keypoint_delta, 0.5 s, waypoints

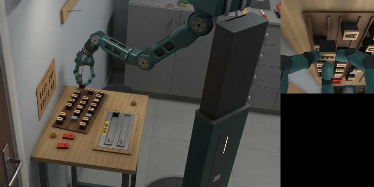R -215 1158 1680, -10 90 -43, 74 -22 -64, 17, tips 0 -21 152, 19 11 152, -7 4 148. Base. Camera 1239, 4 58 81, 100 -7 0

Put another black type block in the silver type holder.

R619494365519497486500503507t500508497i490495495m500500500 B500500500
